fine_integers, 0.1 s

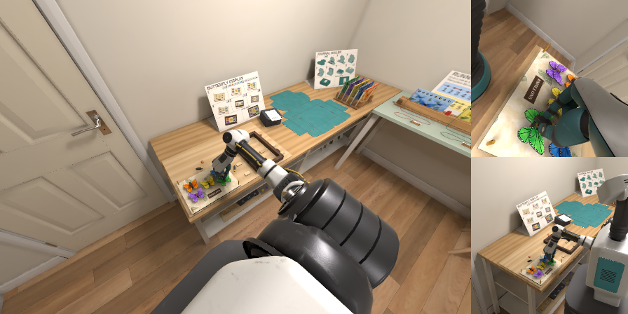R 411 -348 63, 0 0 -100, 22 98 0, 1, tips 16 35 125, 16 57 126, 6 45 63, -10 42 56, -22 41 51. Base. Head -46 49. Camera 46 -61 739, 46 -47 -75, -72 -70 0
41122,-34782,6278,-3468,-31221,-51,77,1556,3538,12475,1618,5750,12644,628,4480,6299,-978,4249,5580,-2188,4137,5106,0,0,0,-7995,8488

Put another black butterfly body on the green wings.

41100,-35190,6064,-3624,-31382,-92,43,1606,4521,12191,1769,4692,12313,626,4483,6293,-987,4269,5551,-2152,4138,5107,2,0,-1,-7991,8488
